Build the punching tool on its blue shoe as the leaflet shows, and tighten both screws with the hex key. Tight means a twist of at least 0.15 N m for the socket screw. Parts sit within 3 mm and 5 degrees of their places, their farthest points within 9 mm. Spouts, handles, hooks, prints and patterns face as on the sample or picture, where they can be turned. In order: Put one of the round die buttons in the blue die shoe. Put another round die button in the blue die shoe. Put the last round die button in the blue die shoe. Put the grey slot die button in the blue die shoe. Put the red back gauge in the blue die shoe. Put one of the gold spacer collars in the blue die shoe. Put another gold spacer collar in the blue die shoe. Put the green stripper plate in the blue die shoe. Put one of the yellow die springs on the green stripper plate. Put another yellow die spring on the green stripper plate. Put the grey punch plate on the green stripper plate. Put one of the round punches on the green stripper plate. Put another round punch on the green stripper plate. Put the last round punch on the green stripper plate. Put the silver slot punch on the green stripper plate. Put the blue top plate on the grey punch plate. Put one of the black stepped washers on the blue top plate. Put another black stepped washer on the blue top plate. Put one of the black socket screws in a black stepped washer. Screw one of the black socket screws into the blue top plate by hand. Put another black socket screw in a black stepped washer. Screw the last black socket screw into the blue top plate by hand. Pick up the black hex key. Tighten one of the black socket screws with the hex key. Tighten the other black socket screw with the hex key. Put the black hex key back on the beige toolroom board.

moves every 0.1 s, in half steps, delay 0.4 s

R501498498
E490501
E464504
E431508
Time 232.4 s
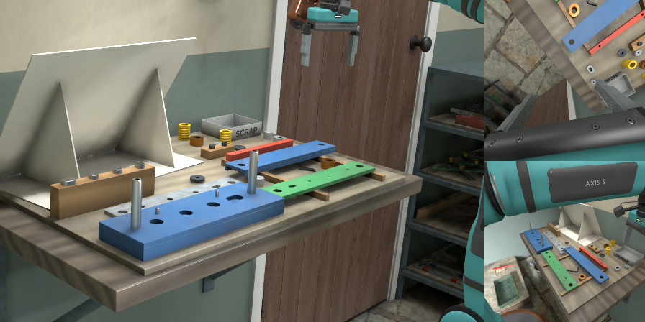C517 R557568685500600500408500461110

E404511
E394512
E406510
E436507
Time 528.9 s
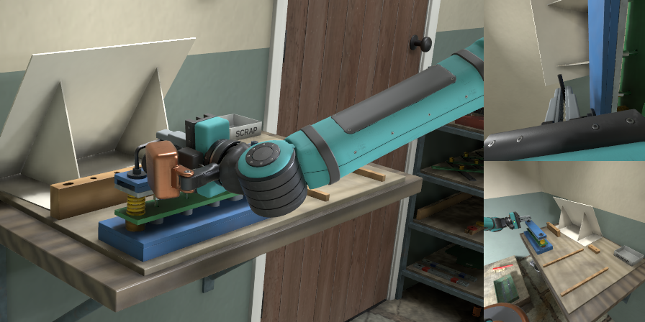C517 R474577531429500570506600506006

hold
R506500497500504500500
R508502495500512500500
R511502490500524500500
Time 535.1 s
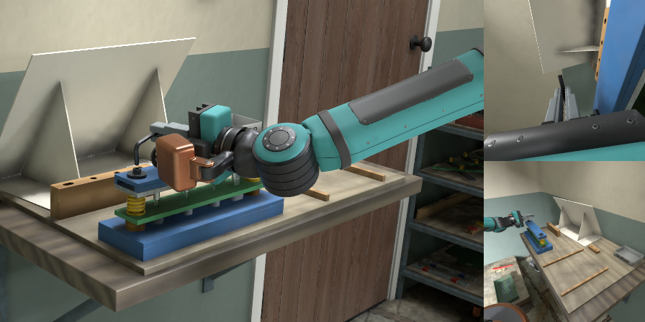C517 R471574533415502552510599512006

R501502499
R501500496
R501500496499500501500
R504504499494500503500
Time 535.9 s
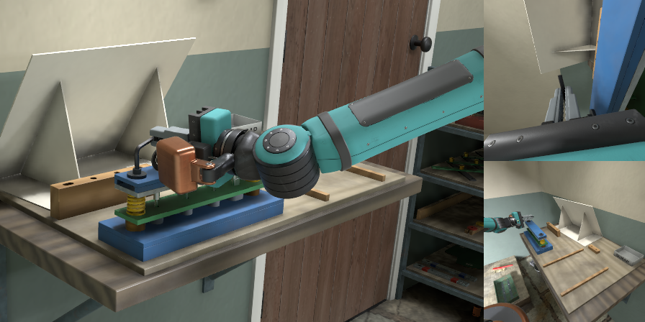C517 R471576533414504551510599509006

hold
hold
hold
R504500499500504500500
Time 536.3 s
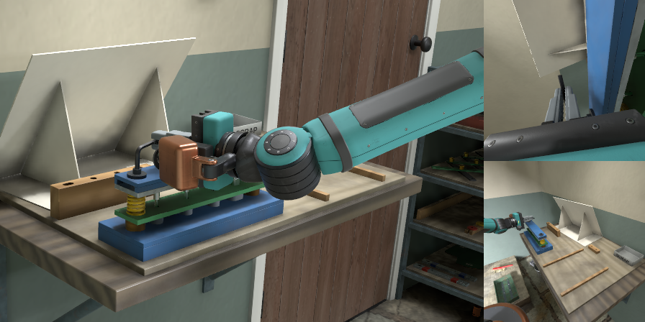C517 R472578534414505551505600499006

R508502498500508500500
R511500494500520500500
R516498492500530500500
R520498490500536500500
R521498487500538500500
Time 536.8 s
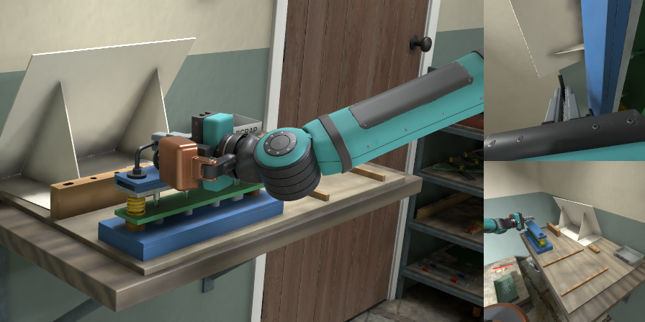C517 R472578534415506552506600498006

R520498486499538498500
R519498485499540498500
R518498484500538500500
R517498483498538501500
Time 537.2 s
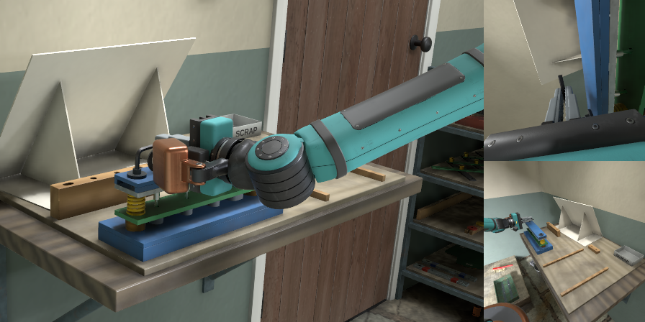C517 R474579533426505567505600498006

R516498482498538501500
R514498480500538500500
R514498480500536500500
R512498481500530500500
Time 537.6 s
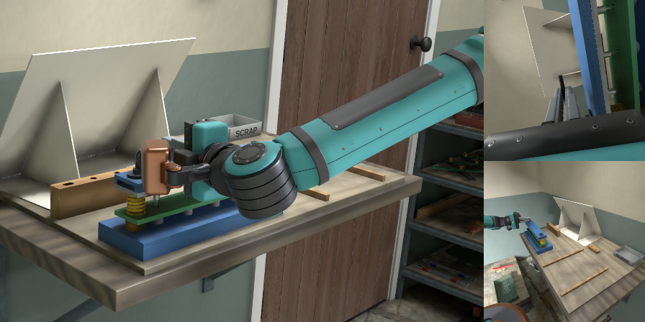C517 R477579531445505583504600496006

hold
R505498492500508500500
R503498495
hold
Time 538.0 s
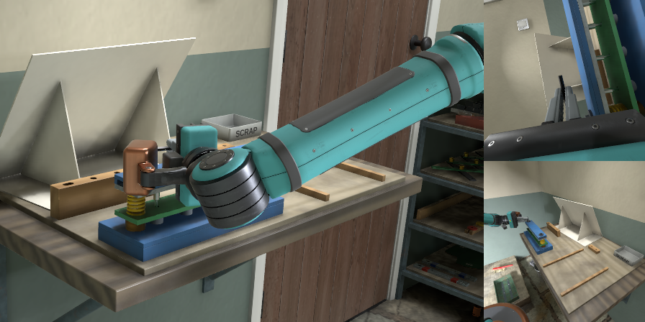C517 R480579528466506594503600495006

hold
R501498498498496499500
R502498501498494499500
R501498503498492499500
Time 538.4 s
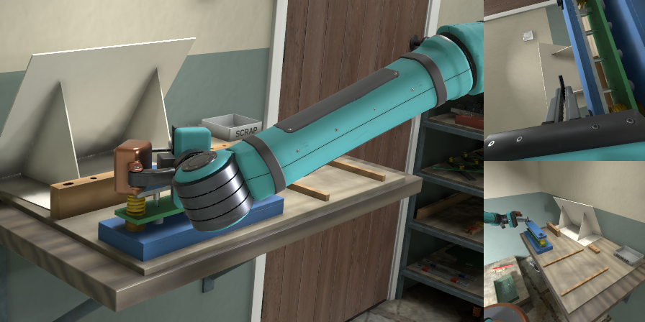C517 R480579527472506596503600495006

R501498503499494497500
R501496503499496497500
R502498501498498499500
R504498501498498503500
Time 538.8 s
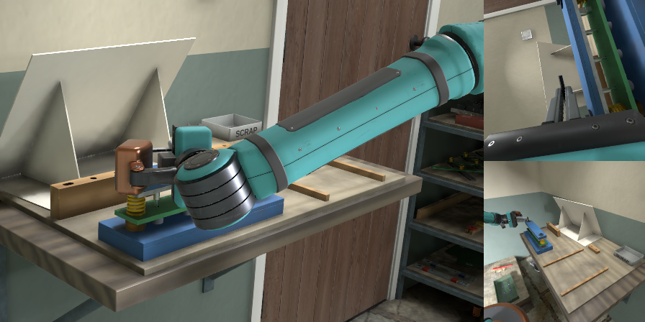C517 R480579527469507595503600494006

R504500501497500508500
R504498500496500507500
R504496501
R504492501499500504500
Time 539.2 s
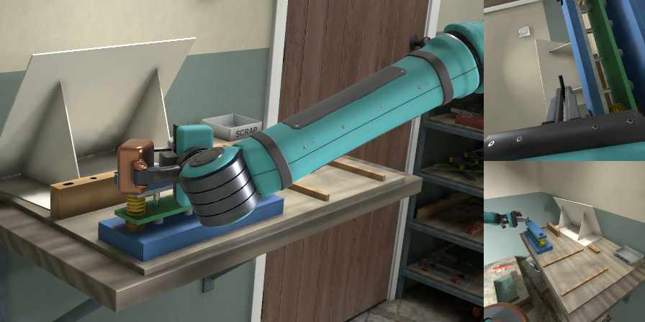C517 R480579528467508594504600493006

R504490500
R502486500502500498500
R502484498504502492500
R500486498
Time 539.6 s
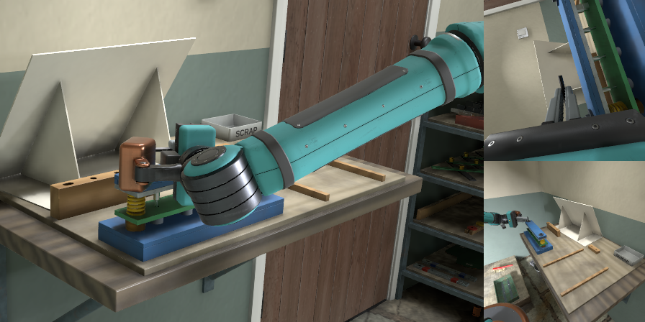C517 R480579528467508594501600491006

hold
hold
hold
R506484505499498506500
